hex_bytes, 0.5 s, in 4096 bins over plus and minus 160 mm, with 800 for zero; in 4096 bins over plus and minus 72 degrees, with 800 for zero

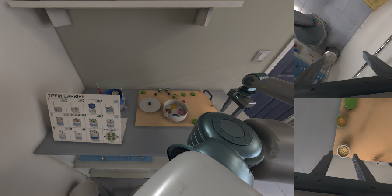R 528 512 418, 0 100 0, -5 0 100, 64. L -498 270 -368, 0 100 0, -71 0 -70, 128. Base. Head -45 41. Camera 1464, 0 66 75, 100 0 0

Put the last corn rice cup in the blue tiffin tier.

81780C81B800800800802800800800800800800000800800800800800
